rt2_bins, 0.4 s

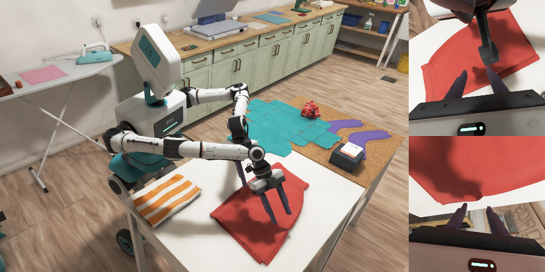R 764 -84 234, 62 -16 -77, 43 89 16, 59. L 588 14 234, 46 -12 -88, -46 -88 -12, 59. Base. Camera 903 -832 1099, -45 67 -59, 82 58 3

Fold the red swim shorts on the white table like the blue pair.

0 129 143 112 105 134 156 138 116 115 111 112 136 161 137 128 128 128
